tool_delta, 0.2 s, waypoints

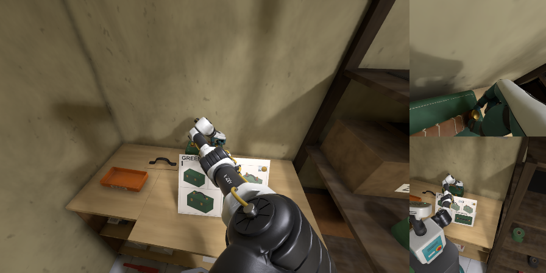R 74 623 732, 0 100 0, 83 0 56, 7, tips 15 31 125, 15 61 126, 6 43 74, -10 40 66, -21 39 59. Base. Head -54 37. Camera 1568, 0 60 80, 100 0 0

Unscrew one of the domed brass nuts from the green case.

R500500500500500498493t501508497i501493498m500500498r500500498l500500498 B500500500 E502500
